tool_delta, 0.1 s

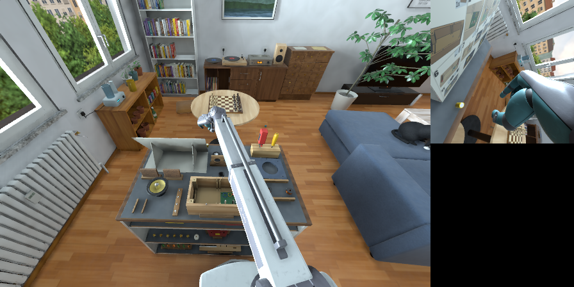R -64 661 850, 15 89 43, -95 0 32, 15, tips 15 24 122, 15 71 123, 6 36 87, -9 31 78, -18 33 70. Base. Camera 879, 0 69 73, 100 0 0

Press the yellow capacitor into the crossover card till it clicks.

R512501554498500496501t500500500i500500500m500500500r500500499l500500500 B500500500
